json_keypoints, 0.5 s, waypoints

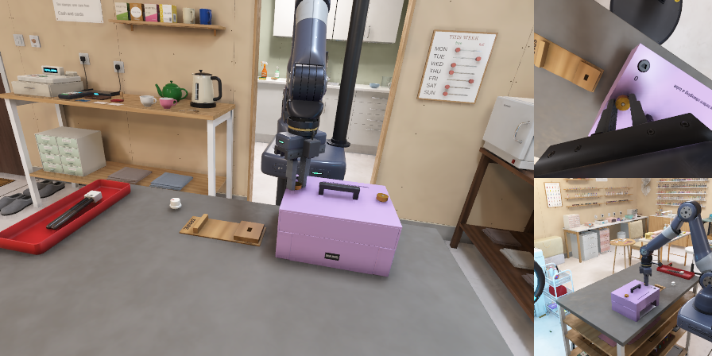R 449 42 1009, -1 0 -100, -73 69 0, 24. Base. Camera 1094 84 1290, -91 -16 -39, -20 98 6
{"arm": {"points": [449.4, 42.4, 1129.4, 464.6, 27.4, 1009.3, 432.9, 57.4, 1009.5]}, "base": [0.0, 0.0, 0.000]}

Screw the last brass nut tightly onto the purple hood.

{"arm": {"points": [448.6, 43.2, 1128.9, 464.5, 19.0, 1008.8, 431.3, 67.3, 1009.0]}, "base": [0.1, 0.0, 0.000]}
